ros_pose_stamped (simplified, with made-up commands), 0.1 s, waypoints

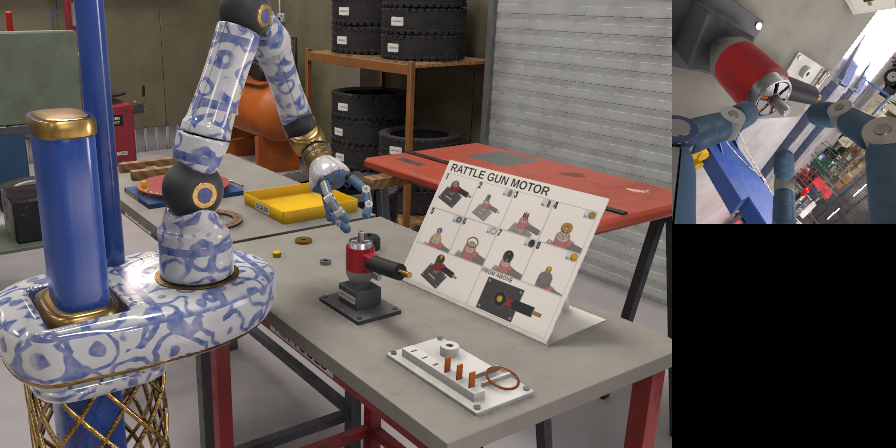R 387 -41 191, 7 -74 -67, 5 -67 74, 44, tips 0 -31 146, 25 15 147, -25 15 147. Base. Camera -423 -1263 637, 51 81 -30, 85 -53 0
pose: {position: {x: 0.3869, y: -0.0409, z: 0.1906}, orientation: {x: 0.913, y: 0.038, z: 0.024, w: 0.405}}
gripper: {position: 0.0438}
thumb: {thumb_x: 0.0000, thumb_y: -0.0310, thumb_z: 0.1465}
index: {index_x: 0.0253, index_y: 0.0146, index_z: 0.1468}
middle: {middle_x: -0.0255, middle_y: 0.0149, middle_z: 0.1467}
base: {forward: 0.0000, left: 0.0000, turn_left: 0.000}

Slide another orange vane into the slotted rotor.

pose: {position: {x: 0.3784, y: -0.0545, z: 0.1983}, orientation: {x: 0.925, y: 0.055, z: 0.026, w: 0.375}}
gripper: {position: 0.0280}
thumb: {thumb_x: 0.0000, thumb_y: -0.0207, thumb_z: 0.1464}
index: {index_x: 0.0175, index_y: 0.0099, index_z: 0.1468}
middle: {middle_x: -0.0175, middle_y: 0.0099, middle_z: 0.1466}
base: {forward: 0.0005, left: -0.0004, turn_left: 0.001}
